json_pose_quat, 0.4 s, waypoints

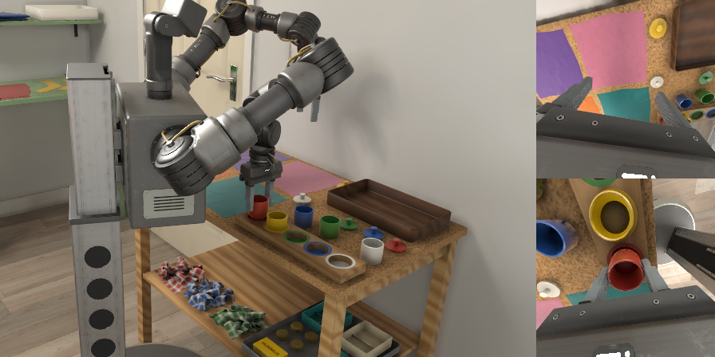R 315 -21 68, 0 1 -100, -92 -40 0, 55. L 554 261 244, 0 0 -100, 0 -100 0, 110. Base. Camera -124 -1337 687, 31 88 -36, 95 -31 6
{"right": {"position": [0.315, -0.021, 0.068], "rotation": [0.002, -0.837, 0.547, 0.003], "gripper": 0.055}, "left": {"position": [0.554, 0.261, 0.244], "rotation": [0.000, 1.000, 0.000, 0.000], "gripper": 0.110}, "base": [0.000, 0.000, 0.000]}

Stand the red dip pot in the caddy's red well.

{"right": {"position": [0.316, -0.021, 0.055], "rotation": [0.000, -0.837, 0.547, -0.001], "gripper": 0.050}}
